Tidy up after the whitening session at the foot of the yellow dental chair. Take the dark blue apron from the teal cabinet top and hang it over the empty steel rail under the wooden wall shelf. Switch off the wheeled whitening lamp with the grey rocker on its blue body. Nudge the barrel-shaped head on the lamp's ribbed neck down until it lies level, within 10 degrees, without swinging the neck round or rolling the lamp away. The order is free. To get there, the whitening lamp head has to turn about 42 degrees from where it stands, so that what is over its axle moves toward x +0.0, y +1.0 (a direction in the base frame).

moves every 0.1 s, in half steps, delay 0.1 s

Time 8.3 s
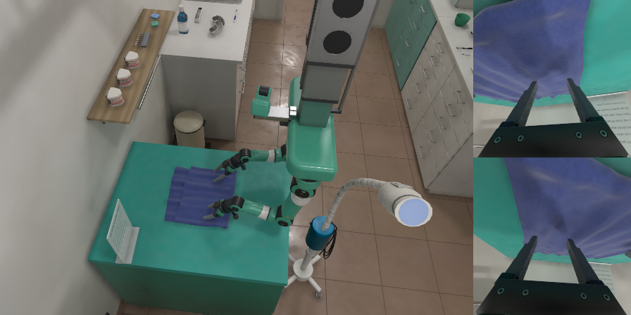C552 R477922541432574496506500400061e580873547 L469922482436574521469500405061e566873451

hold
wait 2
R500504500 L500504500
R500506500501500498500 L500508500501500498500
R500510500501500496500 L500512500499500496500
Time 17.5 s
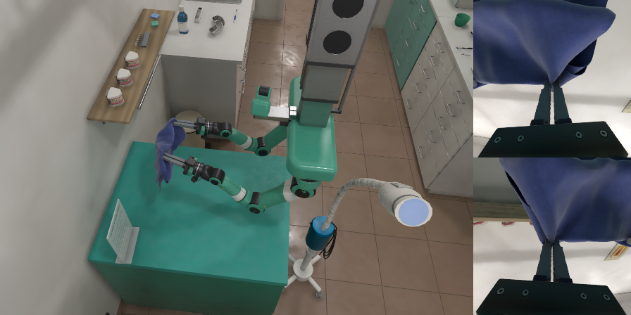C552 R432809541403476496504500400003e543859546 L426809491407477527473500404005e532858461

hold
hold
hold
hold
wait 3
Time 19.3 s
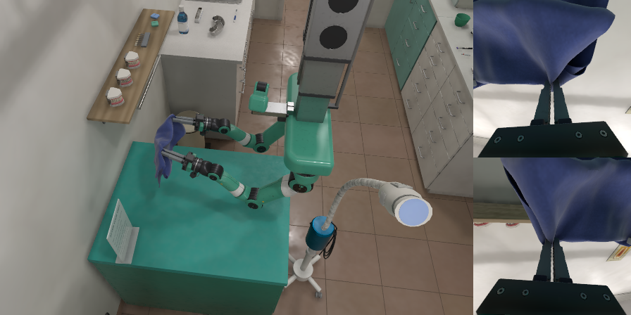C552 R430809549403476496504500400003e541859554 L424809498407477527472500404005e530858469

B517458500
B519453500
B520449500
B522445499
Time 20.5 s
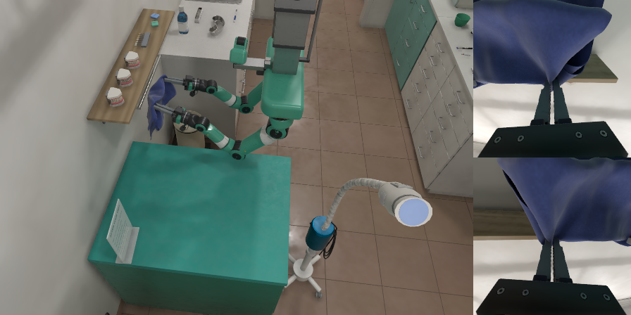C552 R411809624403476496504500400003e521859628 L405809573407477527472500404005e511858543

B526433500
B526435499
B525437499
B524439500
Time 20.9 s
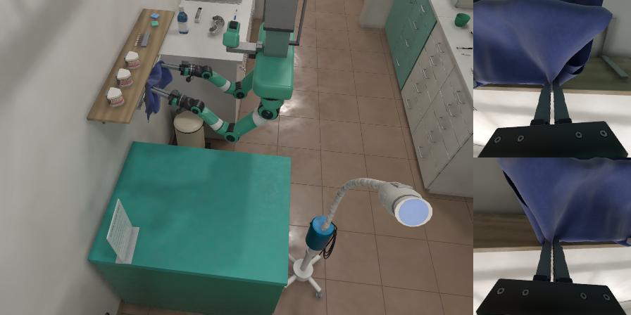C552 R402809658403476496504500400003e511859665 L396809607407477527472500404005e501858580

B523442500
B522446500
B520451500
B517456500
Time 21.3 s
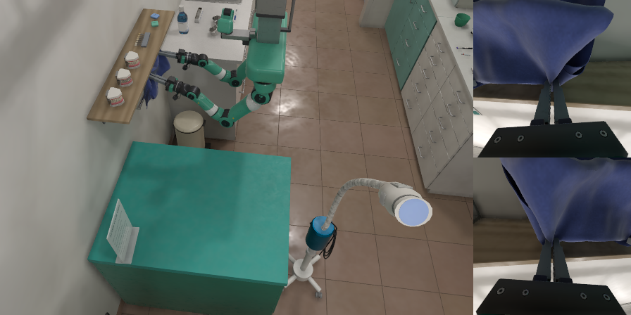C552 R396809680403476496504500400003e506859684 L390809630407477527472500404005e496858599

B515460500
B510466500
B504472500
B500478500
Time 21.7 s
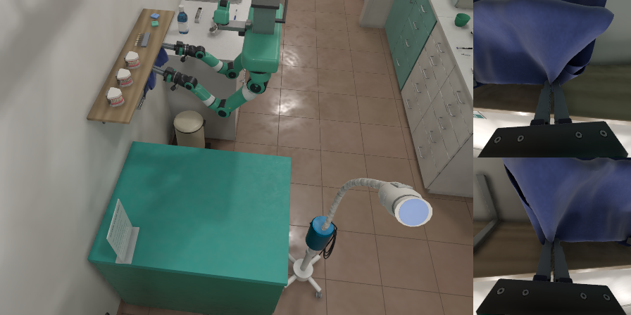C552 R392809698403476496504500400003e502859702 L385809648407477527472500404005e491858617

B499484500
B500490500
hold
hold
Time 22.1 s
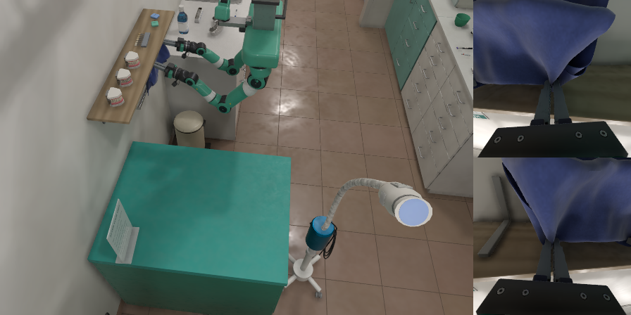C552 R393809706403476496504500400003e503859710 L387809655407477527472500404005e492858624

hold
hold
hold
hold
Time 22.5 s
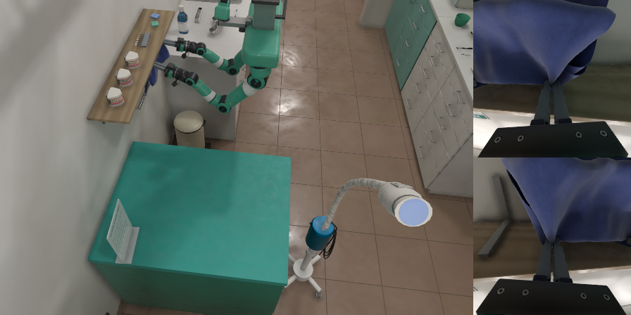C552 R393809706403476496504500400003e503859710 L386809655407477527472500404005e492858624

hold
hold
hold
hold
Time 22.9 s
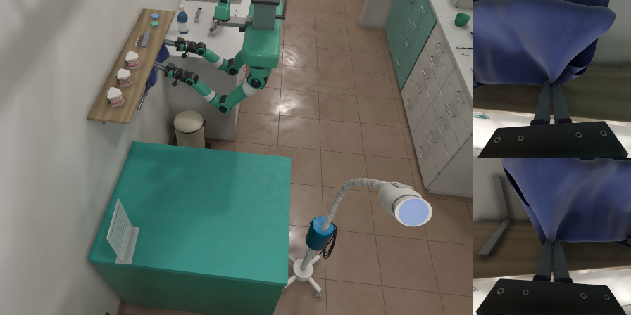C552 R393809706403476496504500400003e503859710 L386809655407477527472500404005e492858625

hold
hold
hold
hold
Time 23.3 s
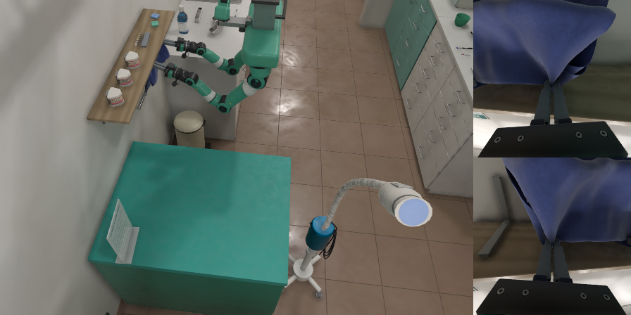C552 R393809706403476496504500400003e503859710 L386809655407477527472500404005e492858625

hold
hold
hold
hold
hold
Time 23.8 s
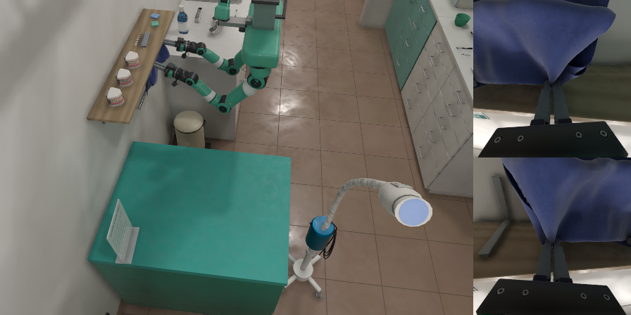C552 R393809706403476496504500400003e503859710 L386809655407477527472500404005e492858625

hold
hold
hold
hold
hold
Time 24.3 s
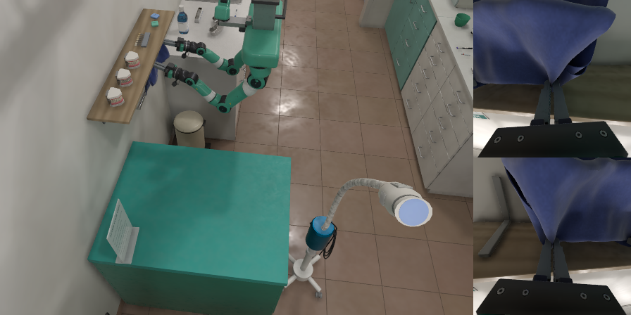C552 R393809706403476496504500400003e503859710 L386809655407477527472500404005e492858625

hold
hold
hold
hold
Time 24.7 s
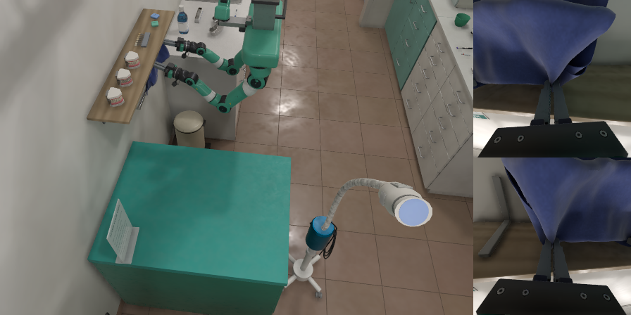C552 R393809706403476496504500400003e503859710 L386809655407477527472500404005e492858625

hold
hold
hold
hold
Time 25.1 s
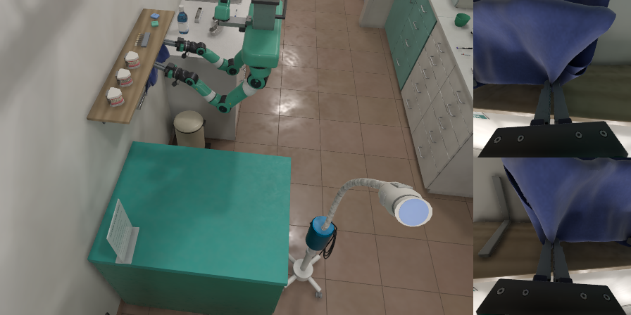C552 R393809706403476496504500400003e503859710 L386809655407477527472500404005e492858625

hold
hold
hold
hold
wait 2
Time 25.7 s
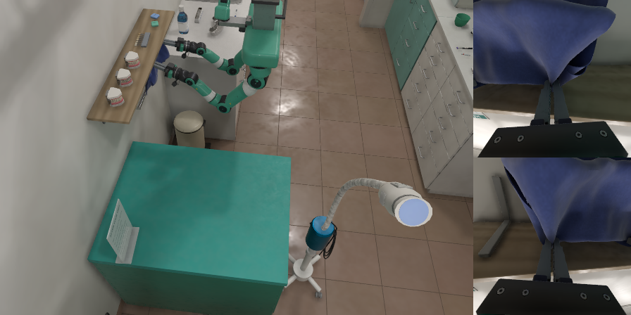C552 R393809706403476496504500400003e503859710 L386809655407477527472500404005e492858625

hold
hold
R489500501 L489500501
R477498501 L477498501
R455496502499502502500 L456498500501498503500
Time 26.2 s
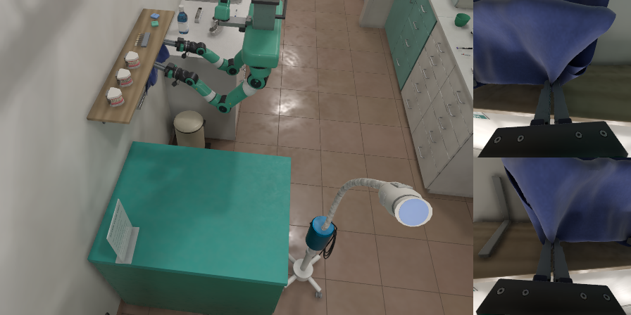C552 R392809706403476496504500400003e503858710 L386809655407477527472500404005e492858625

R436498502 L437498500501496503500
R421498504 L421498504501496503500
R411498507 L412498505499496502500
R415502508501502496500 L417502504499496496500
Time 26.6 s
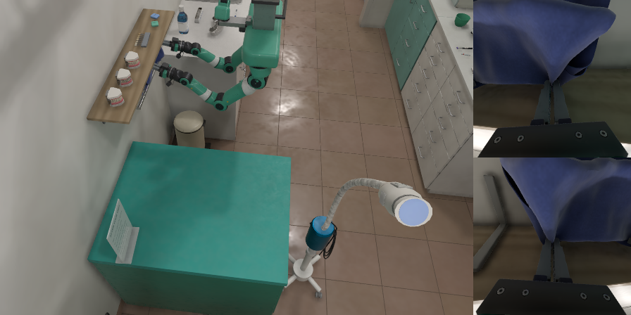C552 R383809706403475497503500400003e496853710 L377809655407475525474500404005e486853626

R428510508501502490500 L429510504497498489500
R450520505501502477500 L451520503494498479500
R469530505500502468500 L468530502491498470500
R487536502500500460500 L485536501489500463500
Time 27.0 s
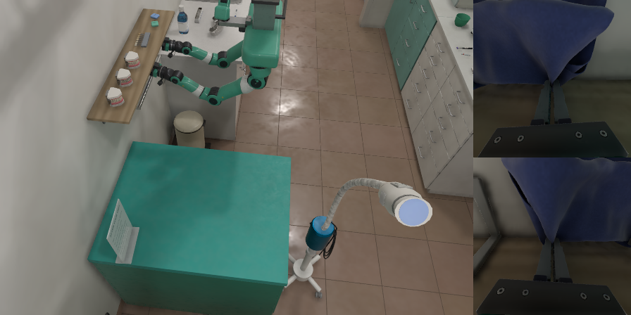C552 R370810707402480497503500400003e488844710 L364810656405480524475500403005e478844627

R497540501500500456500 L496540501489500456500
R506542500500500454500 L506542500489500456500
R513542498501500458500 L513542498490500459500
R527540496502500469500 L527540496494500468500
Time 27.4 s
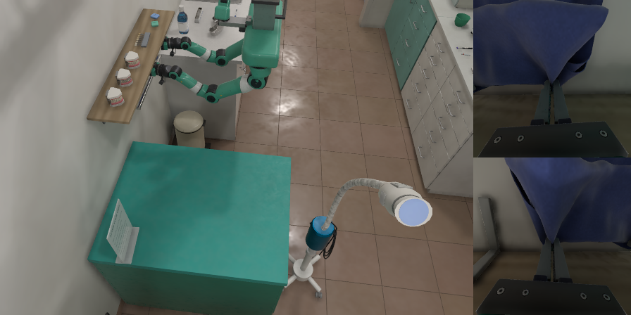C552 R369817707400507498502500400003e485840710 L363817656403507524475500403005e475840628

R537536495501498479500 L539538496494502479500
R551536493 L552536494497502491500
R557540493501498498500 L559540494498502499500
R553548492500498500500 L552548494500500500500
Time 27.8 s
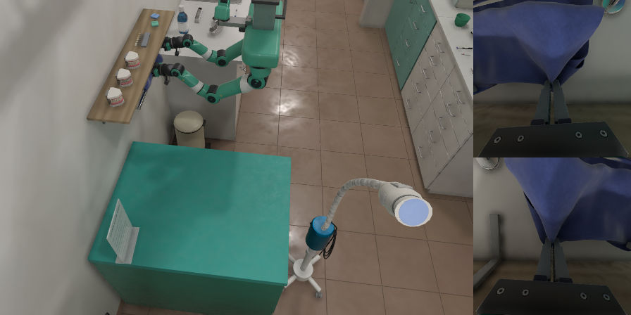C552 R374823707402519497503500400003e487843710 L368823655405519525475500403005e477843627

R542560493501500498500 L542560495501500498500
R525572495501500492500 L524572497499500491500
R509582499501500485500 L509582499496500486500
R500590500501500479500 L500590500494500479500
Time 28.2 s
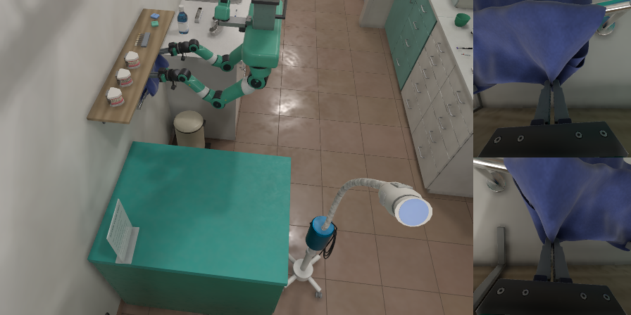C552 R382833705402520497503500400003e494851709 L376833655405520525475500403005e484852626

R495594503501500477500 L496592501493500477500
R493586502501500477500 L494586500494500479500
R493576502501500479500 L494576500495500482500
R496556501499500483500 L494558500496500486500
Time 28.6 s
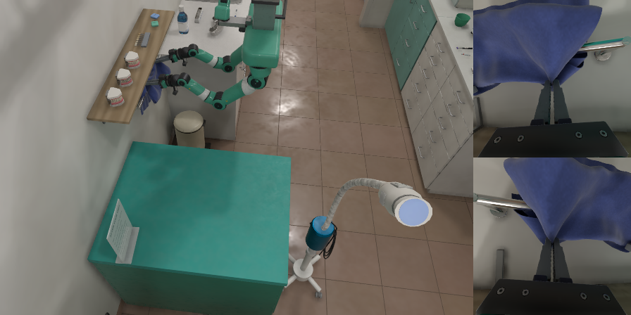C552 R382848706405532497504500400003e496853709 L376848655409533524475500403005e486853626

R497540501500500487500 L496540501497500489500
R500522500 L498522499
hold
hold
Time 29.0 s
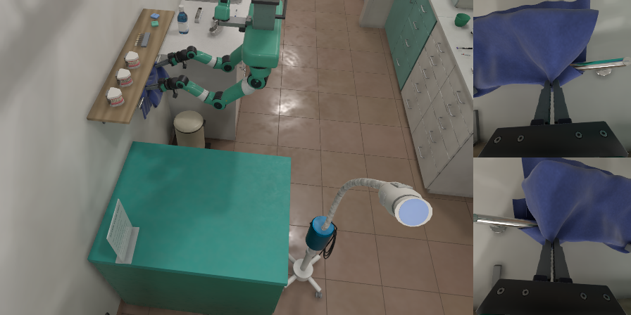C552 R381856706408540497504500400003e495852710 L375856655411540523475500403005e485852626

hold
hold
hold
hold
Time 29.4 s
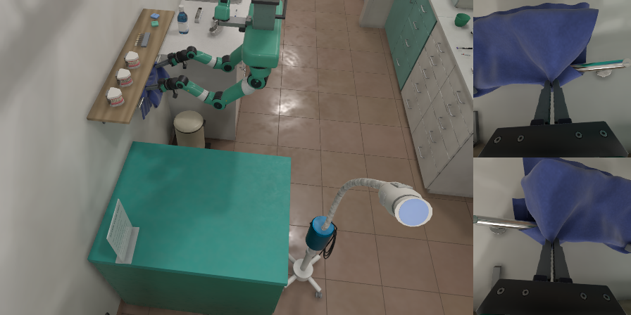C552 R381856706408540497504500400003e495852710 L375856655411540523475500403005e485852626

hold
R498498499
hold
hold
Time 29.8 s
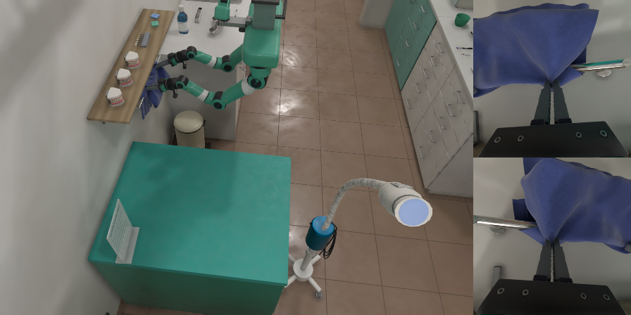C552 R381856706408540497504500400003e495852709 L375856655411540523475500403005e485852626

hold
hold
hold
hold
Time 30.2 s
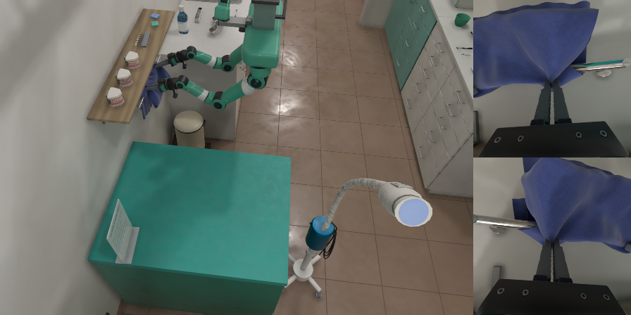C552 R381856706408540497504500400003e495852709 L375856655411540523475500403005e485852626

hold
hold
hold
hold
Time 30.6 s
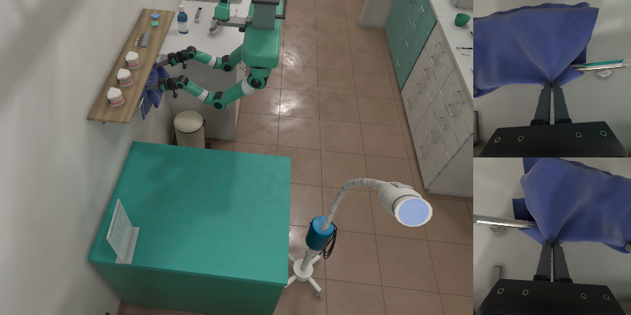C552 R381856706408540497504500400003e495852709 L375856655411540523475500403005e485852626

hold
hold
hold
hold
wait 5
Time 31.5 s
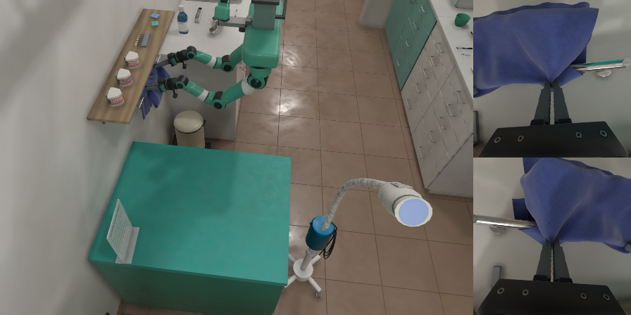C552 R381856706408540497504500400003e495852709 L375856655411540523475500403005e485852626

hold
hold
hold
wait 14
R500500500500500500514 L500500500500500500512
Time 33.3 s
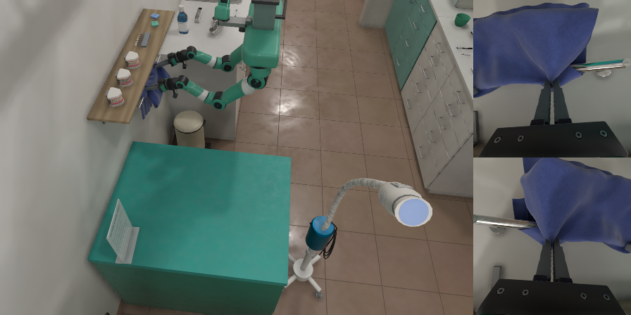C552 R381856706408540497504500400003e495852709 L375856655411540523475500403005e485852626

hold
hold
hold
R500500500500500500517 L500500500500500500517
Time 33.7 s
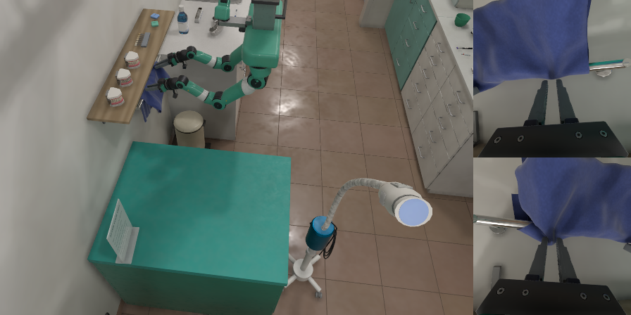C552 R381856706408540497504500400017e495852709 L375856655411540523475500403017e485852626

hold
R503498499499500502504 L502498501500500500505
R511494497501500504500 L511492499501500503500
R522486497499500508500 L521486499502502507500
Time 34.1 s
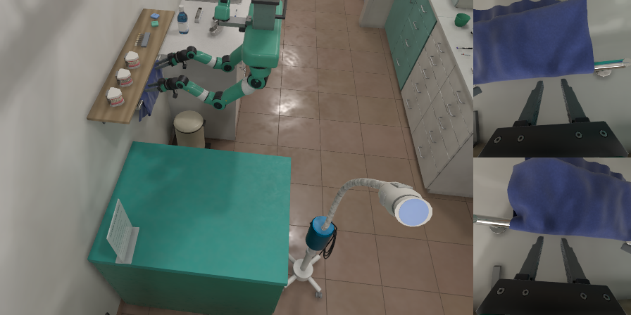C552 R381856705408539497504500400035e495852709 L375856655411539523475500403036e485853626

R540476494500498513500 L539476496503502511500
R553466492499498516500 L555466493503502516500
R568458491499498521500 L570458491506502521500
R576456491499498523500 L579456490507502523500
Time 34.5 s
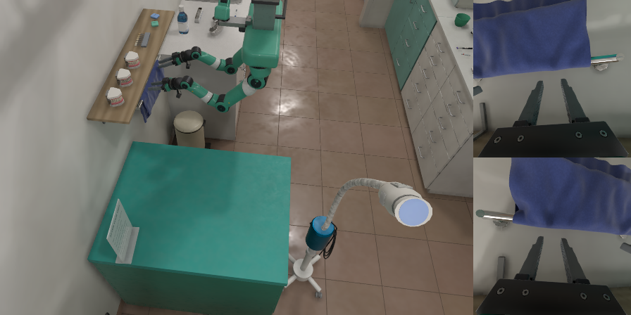C552 R388851705405532496504500400035e500856709 L382852654409533525474500404036e490857624

R577470496499500521500 L583474491506502521500
R571492502499500515500 L584500494504504514500
R560526511501502504500 L584542494499504502500
R550556521500504494500 L584576494497504491500
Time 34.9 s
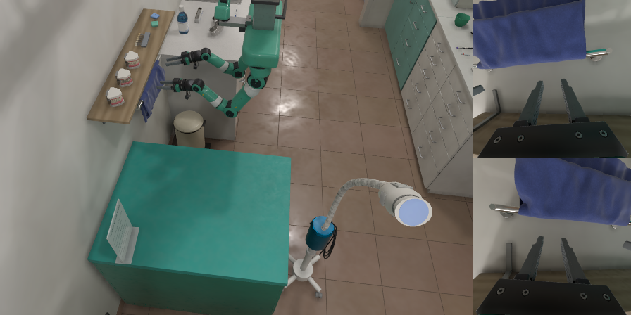C552 R401847704403522495505500400035e512864709 L396848652406522527472500404036e502865622

R543582529501506485500 L587606493495504484500
R542600533500506481500 L591624492493504477500
R544608533501506479500 L597630487492504474500
R548610533499508477500 L604628486492504472500
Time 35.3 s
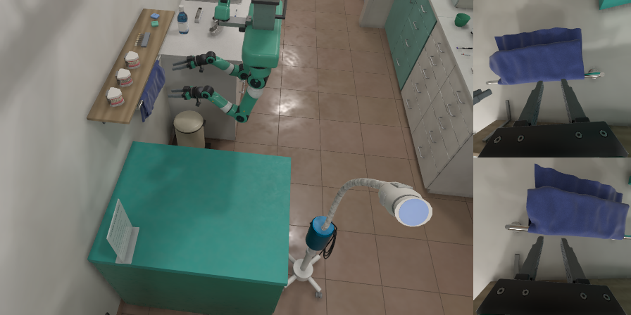C552 R408861709405530498502500400035e521868711 L411866651410533528470500405036e518871618

R552610534500508475500 L609622483492504474500
R557610531500508475500 L614618480490504472500
R562608531500508475500 L618612475490504472500
R566606530500508475500 L623606473490506472500
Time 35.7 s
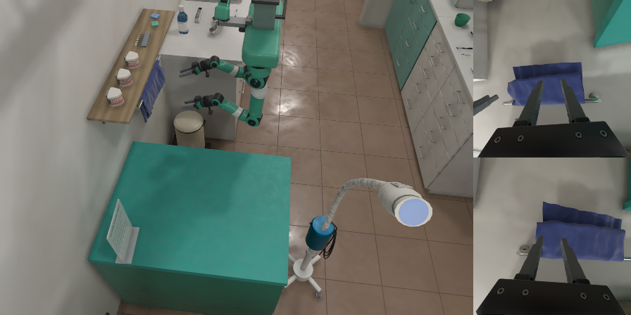C552 R417880714410543502497500400035e530871712 L430887648417548528468500405036e535873613

R571604527498508474500 L628600468490506472500
R575604527498508474500 L633592468490504472500
R580602526498508474500 L636584465488504471500
R581598522498508474500 L637576461488504473500
